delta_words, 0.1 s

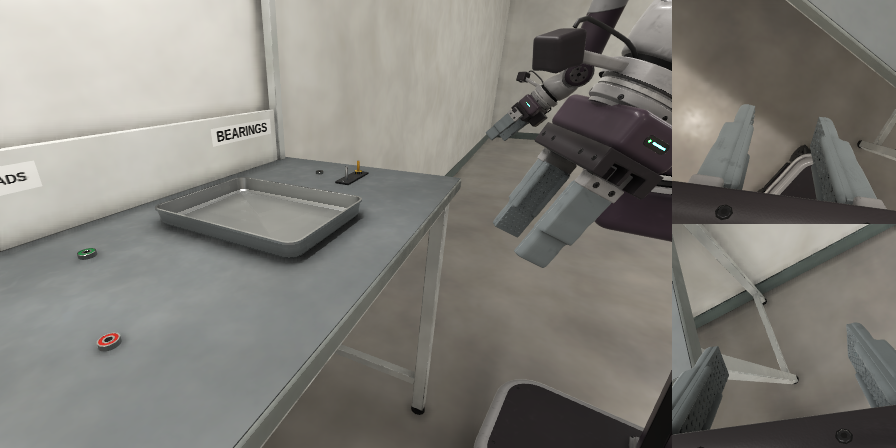R 461 170 1038, -57 73 38, 67 15 72, 94. L 174 142 304, -45 89 8, 5 -6 100, 46. Camera 269, 0 39 92, 100 1 0

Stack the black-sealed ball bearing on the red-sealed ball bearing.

R right 0 tipaway 0 L left 17 down 3 away 54 tipaway 1 cw 5 tipleft 2
